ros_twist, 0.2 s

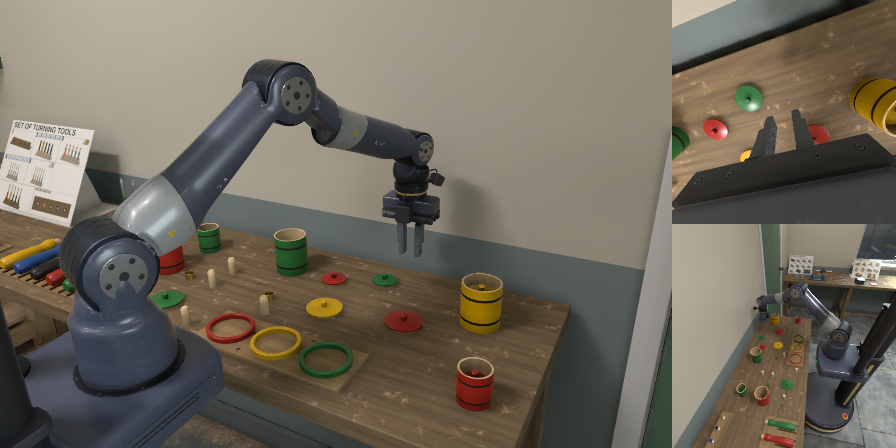R 631 -214 910, 0 0 -100, 0 -100 0, 25. Base. Camera -387 -658 1432, 79 49 -38, 51 -86 -4

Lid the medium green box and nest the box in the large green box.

twist: {linear: {x: 0.051, y: 0.175, z: -0.038}, angular: {x: 0.00, y: 0.00, z: 0.00}}
gripper: {position: 0.025}
cmd_vel: {linear: {x: 0.000, y: 0.000}, angular: {z: 0.00}}
